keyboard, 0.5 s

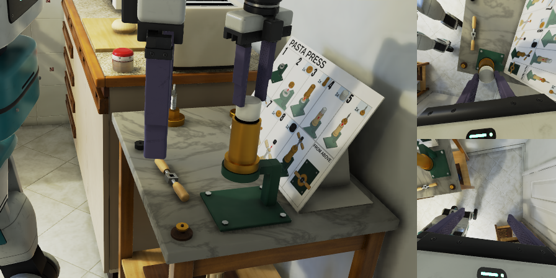R -38 286 599, 0 100 0, 3 0 -100, 128. L 112 394 964, 0 100 0, 77 0 64, 47. Base. Camera 658, 4 45 89, 100 -8 0

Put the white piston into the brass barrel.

L> f4 q6 x7
